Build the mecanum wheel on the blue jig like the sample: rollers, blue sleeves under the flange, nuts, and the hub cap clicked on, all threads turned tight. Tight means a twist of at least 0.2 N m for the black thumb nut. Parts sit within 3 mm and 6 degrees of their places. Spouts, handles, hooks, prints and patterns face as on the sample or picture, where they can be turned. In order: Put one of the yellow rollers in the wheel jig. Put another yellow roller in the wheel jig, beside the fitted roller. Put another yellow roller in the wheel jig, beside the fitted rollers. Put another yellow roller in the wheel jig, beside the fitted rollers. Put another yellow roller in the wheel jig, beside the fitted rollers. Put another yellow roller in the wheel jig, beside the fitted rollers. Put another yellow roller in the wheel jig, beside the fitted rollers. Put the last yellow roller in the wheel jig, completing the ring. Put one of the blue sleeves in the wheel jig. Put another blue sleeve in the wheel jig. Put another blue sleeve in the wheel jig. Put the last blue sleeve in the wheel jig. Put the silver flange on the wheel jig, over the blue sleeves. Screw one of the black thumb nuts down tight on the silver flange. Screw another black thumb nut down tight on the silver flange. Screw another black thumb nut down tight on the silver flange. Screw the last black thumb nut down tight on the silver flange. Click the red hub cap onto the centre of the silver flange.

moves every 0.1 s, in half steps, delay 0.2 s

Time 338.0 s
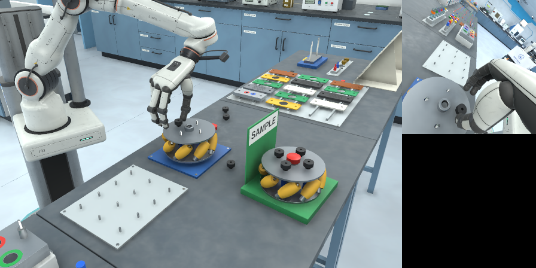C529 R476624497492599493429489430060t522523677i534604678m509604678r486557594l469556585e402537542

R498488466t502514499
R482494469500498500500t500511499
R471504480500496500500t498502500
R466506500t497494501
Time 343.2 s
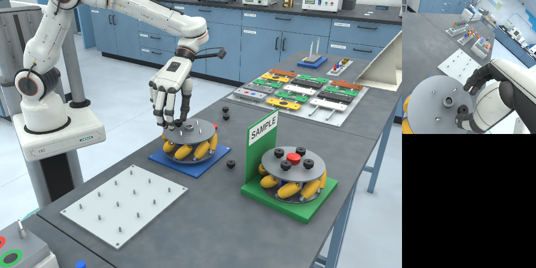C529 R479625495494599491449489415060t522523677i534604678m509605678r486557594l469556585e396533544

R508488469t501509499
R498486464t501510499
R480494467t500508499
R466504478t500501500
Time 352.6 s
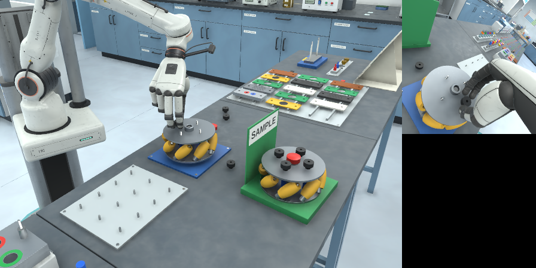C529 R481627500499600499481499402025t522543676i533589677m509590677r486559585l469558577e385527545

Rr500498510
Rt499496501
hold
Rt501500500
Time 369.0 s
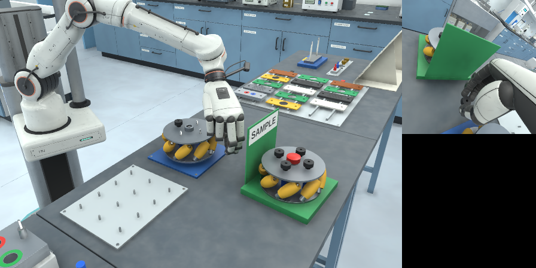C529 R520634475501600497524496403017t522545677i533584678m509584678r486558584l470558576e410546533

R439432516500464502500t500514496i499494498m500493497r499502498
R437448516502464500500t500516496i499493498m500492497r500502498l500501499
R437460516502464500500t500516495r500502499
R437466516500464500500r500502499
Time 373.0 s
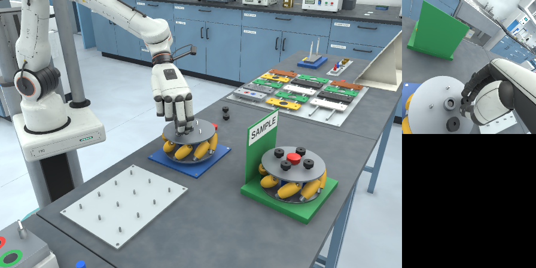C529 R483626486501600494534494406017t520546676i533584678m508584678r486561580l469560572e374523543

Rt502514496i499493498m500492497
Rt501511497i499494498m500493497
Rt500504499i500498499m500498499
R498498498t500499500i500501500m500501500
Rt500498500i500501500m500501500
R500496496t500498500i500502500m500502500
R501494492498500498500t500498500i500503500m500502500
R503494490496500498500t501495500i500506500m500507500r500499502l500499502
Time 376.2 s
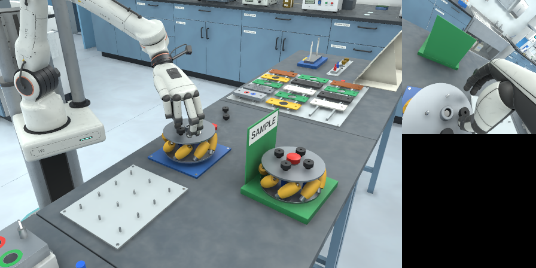C529 R489623481505599491551490415063t517520677i534604678m509604678r486557593l469556584e373523542

R502502472500494498500t504509499
R492502470498494498500t503514499
R482504471498494498500t499518499
R474502474498494498500t496522498
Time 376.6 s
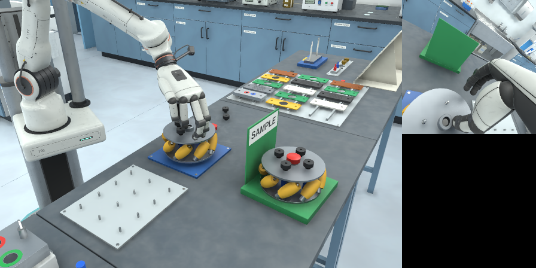C529 R492624478505600492555491417068t528515677i534604678m509604678r486557593l469556584e376524540

R469502480498494498500t490526498
R467502486498494498500t485527497
R470504496500492498500t480528497
R476504502500490500500t478526497
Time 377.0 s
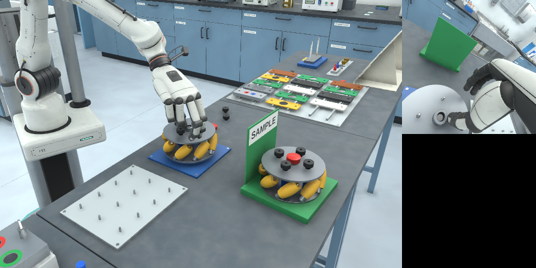C529 R488624477506599492558490419065t542518677i534604678m509604678r486557593l469556584e372523540

R486504507498490502500t475523497
R497502510498490502500t472519496
R498502502t472518496
R495502492498496500500t476516495
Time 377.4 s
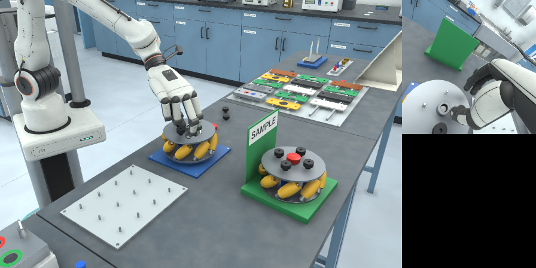C529 R486624481507600493561490421052t537530677i534604678m509604678r486557593l469556584e369522542

Rt475517494
Rt479519494
hold
Rt502507499
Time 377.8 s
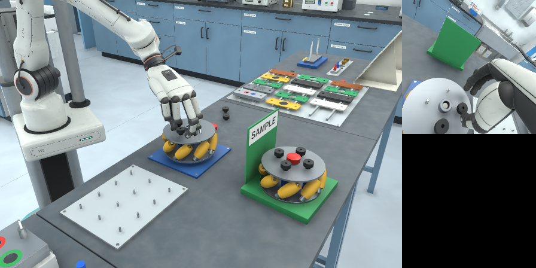C529 R485624481506600492562490422048t507534674i534604678m509604678r486557593l469556584e368522542

R502498502t504498502
R510496505498498500500t506495503
R521496511498496500500t509492503
R529496508500496500500t512491503
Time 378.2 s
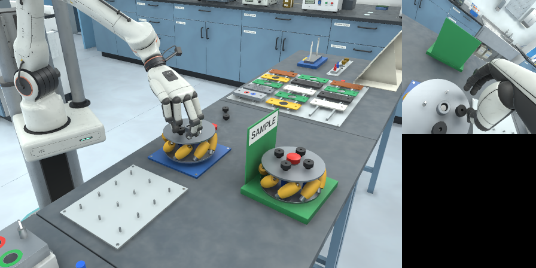C529 R487624480506599492563490423038t504544672i534604678m509604678r486557593l469556584e369522542

R530496502502498498500t516490504
R528502492502498498500t520493504
R521506487502498496500t525497504
R511508481500498496500t530501504
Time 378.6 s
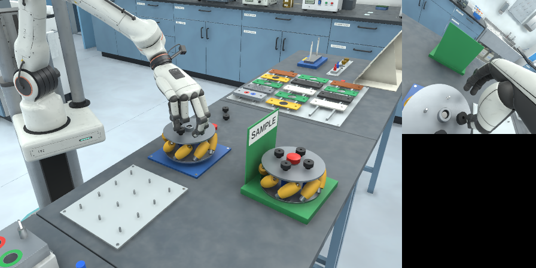C529 R491623480505599492566490426053t498530673i534604678m509604678r486557593l469556584e372523541

R499512478t533506503
R489514481502500494500t534511502
R483516485t532514500
R480516493500502494500t530515499
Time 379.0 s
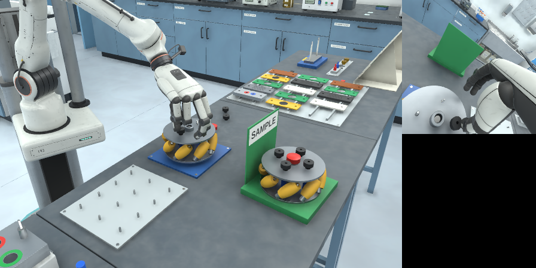C529 R491622476505600492569491428063t509520676i534604678m509604678r486557593l469556584e373524539

R480516503498502494500t526514498
R483512517498502496500t522508499
R488510529500502496500t517499500
R496508536500500498500t511489502
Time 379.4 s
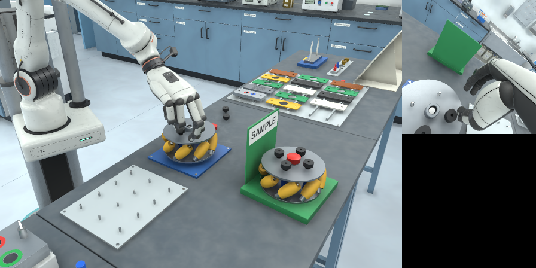C529 R487623474506600493571490430042t528541674i534604678m509604678r486557593l469556584e370523539

R502508536500498500500t502481504
R512508529500498500500t498475505
R517506521500498500500t494474505
R525496510500496500500t496484502
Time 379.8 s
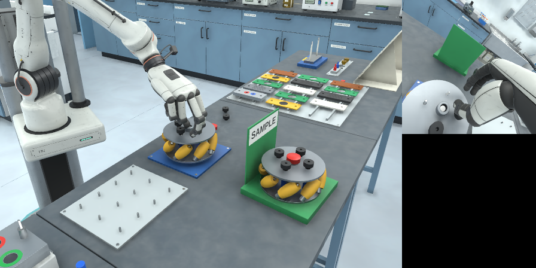C529 R488623481508599493572489431042t541541674i534604678m509604678r486557593l469556584e368522541

R524498500500496500500t495489501
R521500487500496500500t494493501
R514504475498496500500t492499500
R500508468498496498500t491504500
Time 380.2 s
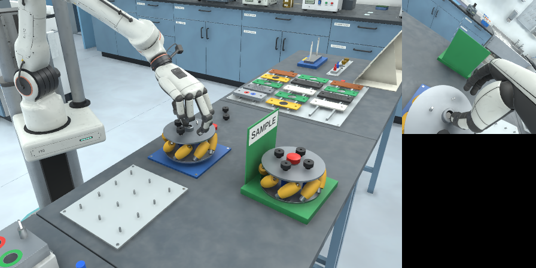C529 R494623482507599493574490433064t533519677i534604678m509604678r486557593l469556584e371523541

R486510469500496498500t490507499
R474510472t488510499
R468510474496496498500t486512499
R461508485496494500500t484506500
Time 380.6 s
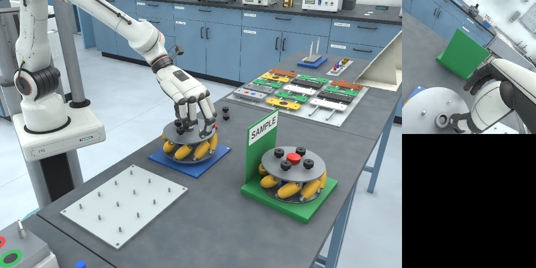C529 R494623478508600495575491435062t535521677i534604678m509604678r486557593l469556584e373524539

R459508493496492500500t477503500
R466504508498490500500t477491501
R478504526498492502500t482485501
R494500530498494502500t491490500
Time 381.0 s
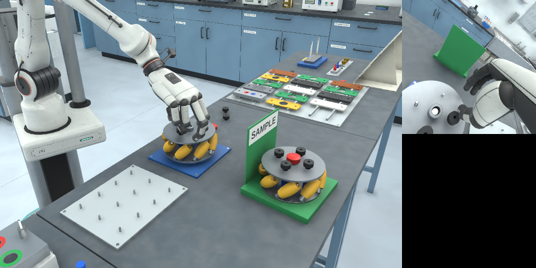C529 R488624475509599494576489436043t520540675i534604678m509604678r486557593l469556584e370523539

R506500532t503496500
R514498525500496500500t509500501
R521494521t512503501
R531490514502496498500t515506501
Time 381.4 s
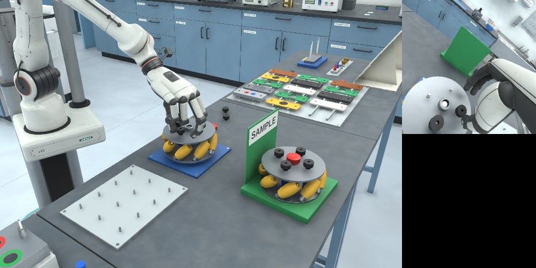C529 R488625481508599493579489439058t508525676i534604678m509604678r486557593l469556584e367522541

R536488504500496498500t516511500
R533492484500496498500t510514499
R520502469500496500500t504510499
R500508464500496500500t497501500
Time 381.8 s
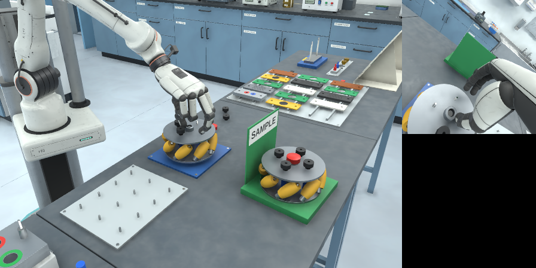C529 R495623484508599493581489442056t524527677i534604678m509604678r486557593l469556584e370523540

R482506469500496498500t495497500
R472500478500496498500
R467500484500496498500t495494500
R466502496500496500500t494491501
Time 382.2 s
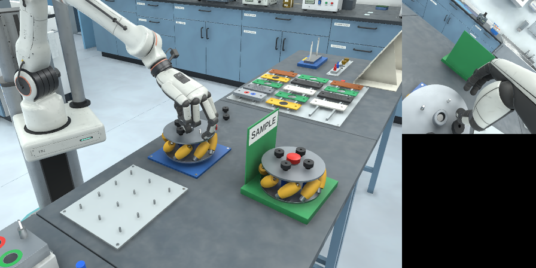C529 R495624477508599494583489445048t526534676i534604678m509604678r486557593l469556584e373524538

R468502506500496500500t495489502
R475500520500496500500t498488502
R482502527t501489501
R496500530500496500500t503492501
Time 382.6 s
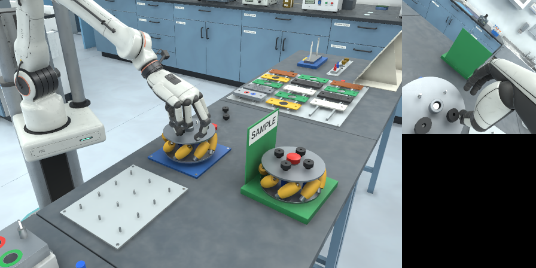C529 R489624476509599494584489447051t518531676i534604678m509604678r486557593l469556584e369523538

R506500532t505495501
R505500522t507500500
R503500510502500500500t508505500
Rt507508500
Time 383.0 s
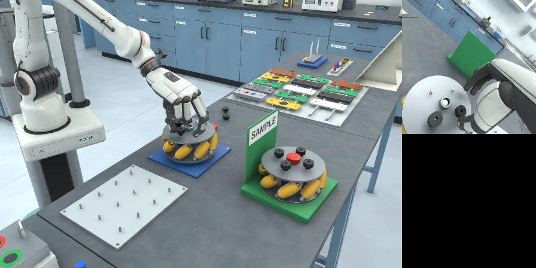C529 R488625482509599494586489449064t516519677i534604678m509604678r486557593l469556584e367522540

Rt506509500
Rt505511499
Rt504512499
Rt504514499
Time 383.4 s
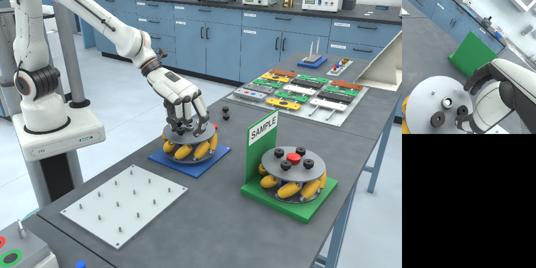C529 R488625483509599494586490450063t521519677i534604678m509604678r486557593l469556584e367522540

R502496500t503515499
Rt502516498
Rt502517498
Rt501518498
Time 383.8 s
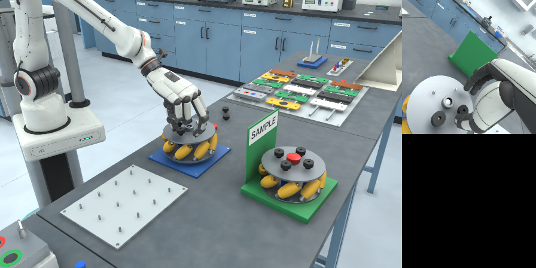C529 R488625483509599495586490450061t523522677i534604678m509604678r486557593l469556584e367522540

R508494501t501518498
R517492511t501519497
R525490512t501520497
R530488504t500521497
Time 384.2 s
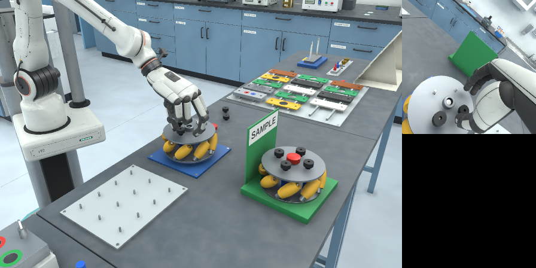C529 R489625484509599495586490449060t523523677i534604678m509604678r486557593l469556584e367522541

R527488490500500500500
R519496479t497508499
R508502471t498496501
R494504470t498488502
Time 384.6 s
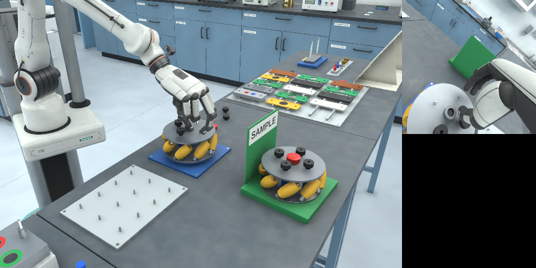C529 R495623483508600495586490449040t523542675i534604678m509604678r486557593l469556584e370523540

R482502473t499487502
R475500480
R469500488t497489501
R466502500t497487501
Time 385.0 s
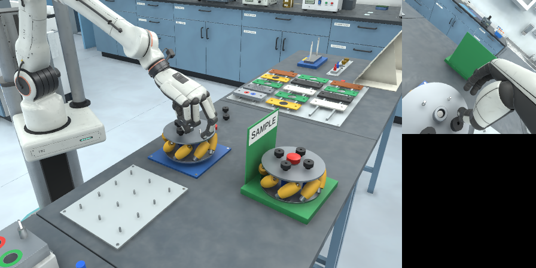C529 R494624477509599495586490449046t524537676i534604678m509604678r486557593l469556584e372524537

R469500512t498485501
R476500524t501485501
R488502531t503488501
R500502534t505493501
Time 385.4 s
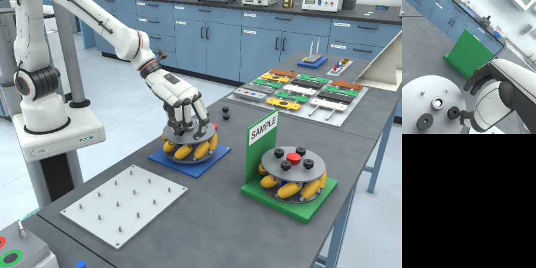C529 R488624477509599494586489449053t517529676i534604678m509604678r486557593l469556584e368522539

R510498529t505499501
R516496525t504503500
R523492516t502505500
R526490506t501506500
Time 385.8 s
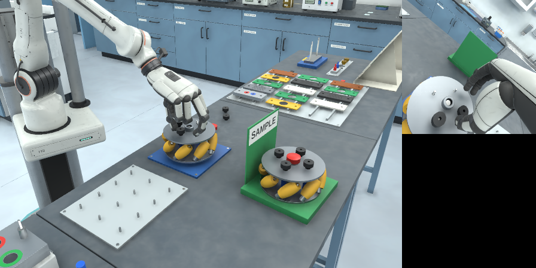C529 R489624484509599494586490449064t522519677i534604678m509604678r486557593l469556584e367522541

R526490494t500507500
R523498478t499506500
R510506469t498505499
R492508466
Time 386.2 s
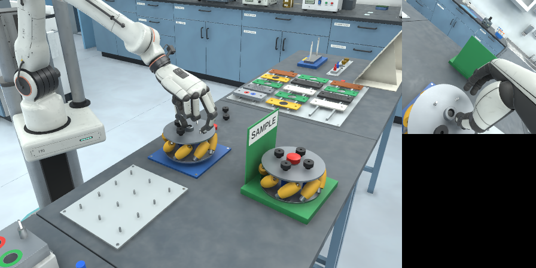C529 R495623484508600495586490449057t524526677i534604678m509604678r486557593l469556584e370523540

R476506468t494503499
R468504474t492498500
R467502486t492494501
R466502500t493490501
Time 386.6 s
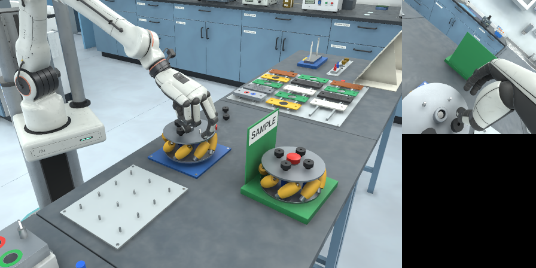C529 R494624478509600495585490449046t525537675i534604678m509604678r486557593l469556584e373524537

R467500512t496488502
R475500522t500488502
R488500527t503490501
R498500532t505493501
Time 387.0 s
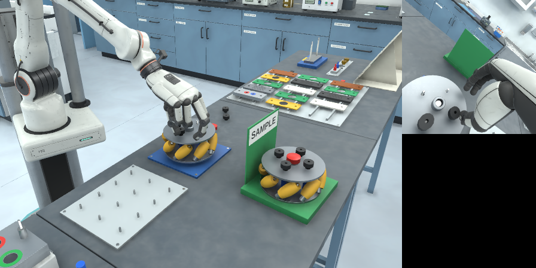C529 R488624477509599495586490449052t515531676i534604678m509604678r486557593l469556584e369523539

R508498532t507497500
R516496527t508501500
R523492518t507505500
R529488510t505508500
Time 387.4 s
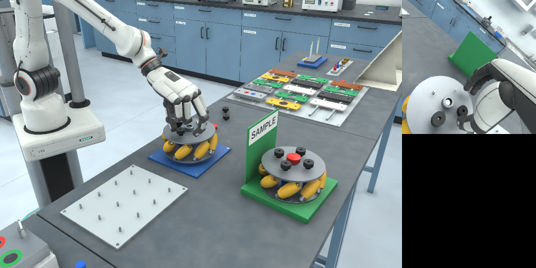C529 R489625483509599495586490449063t518520677i534604678m509604678r486557593l469556584e367522541

R530490496t502508500
R525498478t500505500
R510506467t498502500
R490510467
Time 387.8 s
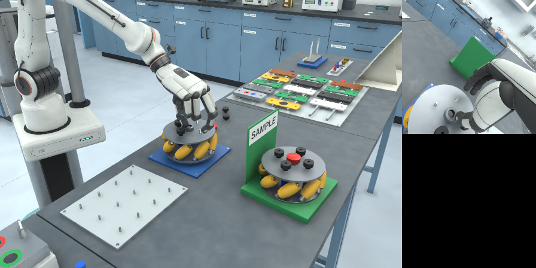C529 R495623484508600495586490449055t524527677i534604678m509604678r486557593l469556584e371523540

R474508470t496499499
R466506476t494497500
R465504486t494493500
R464502498t493489501
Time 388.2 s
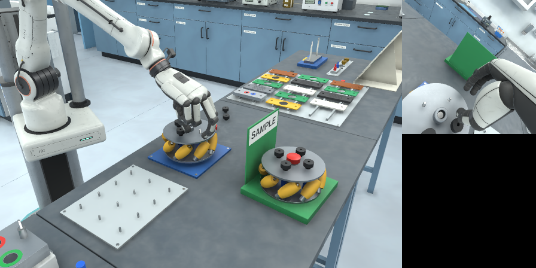C529 R494624478509600495585490449047t525536675i534604678m509604678r486557593l469556584e373524537

R467502512t496486502
R476500524t500487502
R486500529t502489501
R498500532t505493501
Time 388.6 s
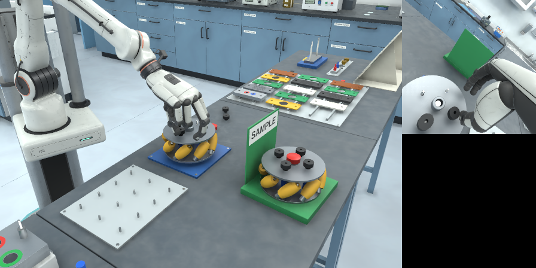C529 R488624477509599495586490449053t516530676i534604678m509604678r486557593l469556584e369523539

R506500526t506498501
R503500514t505502500
Rt504505500
Rt503506500
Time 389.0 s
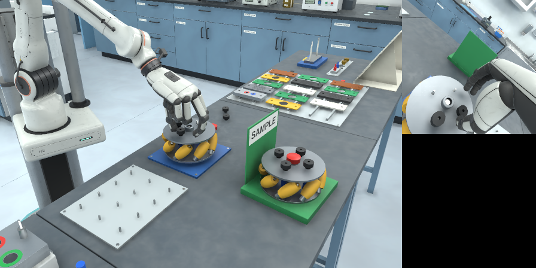C529 R488625483509599494586490449063t519520677i534604678m509604678r486557593l469556584e367522541

Rt503507500
R502496504t503508499
R513494511t503509499
R523492514t503510499
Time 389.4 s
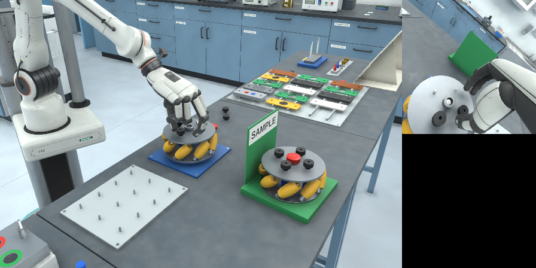C529 R488625483508600495586490449061t521522677i534604678m509604678r486557593l469556584e367522541

R529486508t502511499
R530486494t500510499
R527496478t499503500
R512508467t498497500
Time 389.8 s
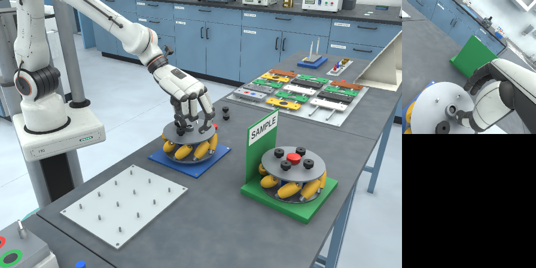C529 R494623485508599495586490449052t524531676i534604678m509604678r486557593l469556584e369522540

R492510464t498496500
R476506468t498496500
R468502478
R465500488t496492501
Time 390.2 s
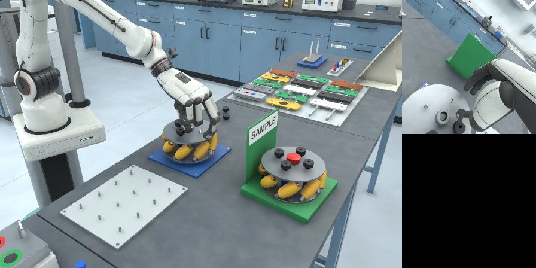C529 R495625478508600495586490449050t524533676i534604678m509604678r486557593l469556584e374524537

R462500501t496489502
R465500512t497486502
R474500524t500487502
R486502531t502489501
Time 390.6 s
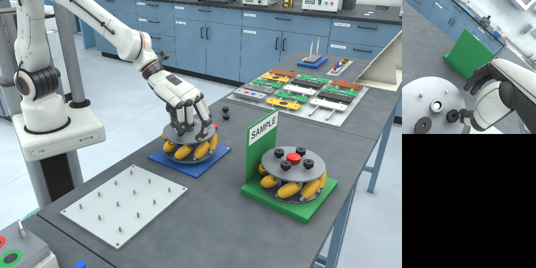C529 R489625476509599495586489449049t518533676i534604678m509604678r486557593l469556584e370523538

R496500534t504494500
R508498532t504499500
R518496527t503503500
R525490516t501506500
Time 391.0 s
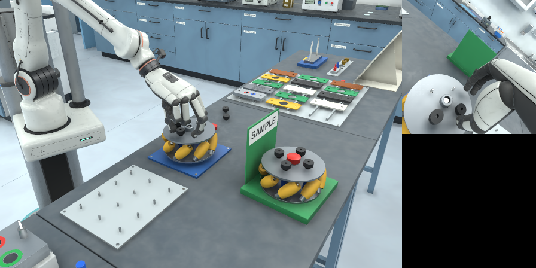C529 R487625483509599495586490449062t520521677i534604678m509604678r486557593l469556584e366522540

R528486506t500507499
R530488494t500507499
R527498478t500506499
R512508465t500502500
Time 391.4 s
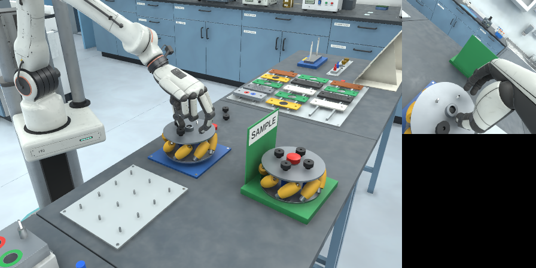C529 R494623485508599495586490449057t522526677i534604678m509604678r486557593l469556584e369522540

R491510462t499500500
R476506468
R466504478t498496501
R463502488t497493501
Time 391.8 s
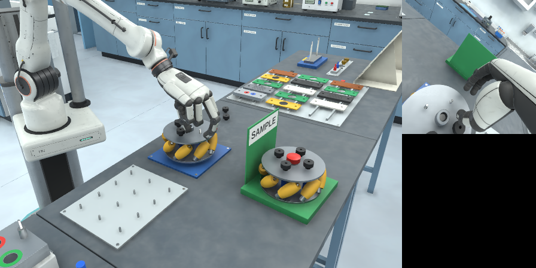C529 R496625478508600495586490449050t523533676i534604678m509604678r486557593l469556584e374524537

R462502501t496490501
R463502513t495485502
R470500524t496481502
R478500532t497476503
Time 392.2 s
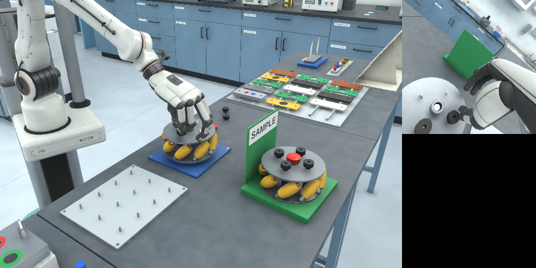C529 R490625476509599494585489449041t523542674i534604678m509604678r486557593l469556584e370523538

R492504537t502480502
R508502536t505488501
R518496527t503502500
R525490516t502509500
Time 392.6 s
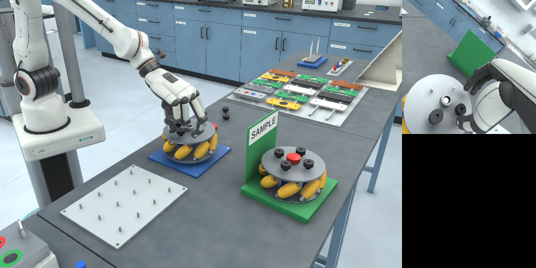C529 R487625482509599495586490449064t518519677i534604678m509604678r486557593l469556584e366522540

R528486506t501510499
R530488494t501508499
R527496478t500507499
R512508467
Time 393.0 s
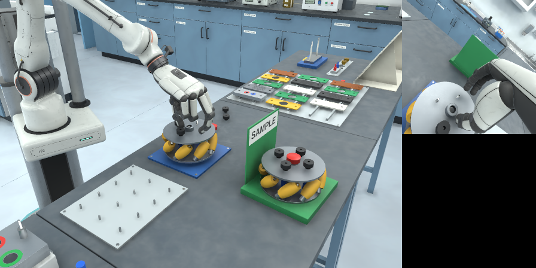C529 R494623485508600495586490449058t521525677i534604678m509604678r486557593l469556584e369522540

R491510462t499500500
R476508466
R466504476
R463502488t496493501
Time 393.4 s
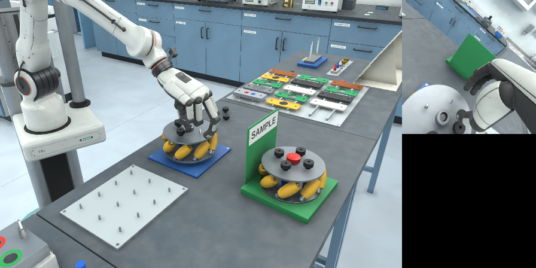C529 R496625478508600495586490449050t523533676i534604678m509604678r486557593l469556584e374524537

R462500501t495490502
R465500512t496486502
R467500522t494479503
R476498532t493472503
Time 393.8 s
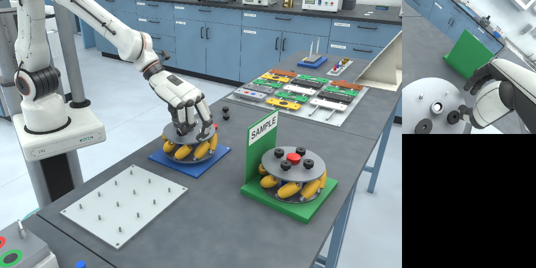C529 R490625476510599495585489449038t525544674i534604678m509604678r486557593l469556584e370523538

R487496539t494465504
R496504536t502466503
R499512520t507478501
Rt505501500
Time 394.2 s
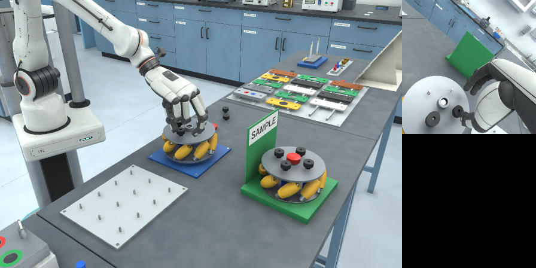C529 R488624482509599494585489449060t514523676i534604678m509605678r486557593l469556584e366522540

Rt503514500
Rt502515500
Rt501510500
Rt500507499
